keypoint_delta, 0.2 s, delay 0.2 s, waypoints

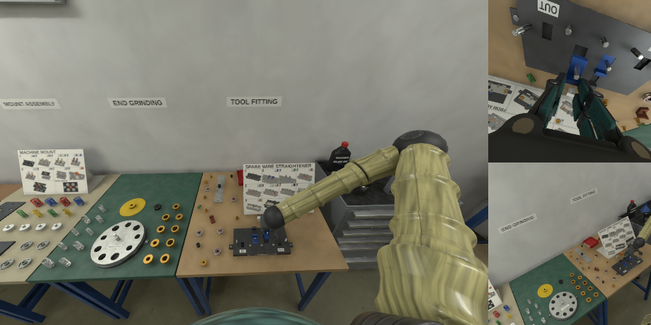R 111 727 473, -1 90 43, -100 0 -4, 23. Base. Head -17 36. Camera 1700, 0 58 81, 100 0 0

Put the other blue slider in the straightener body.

R499521500490500499511500500 B499500500 E501500
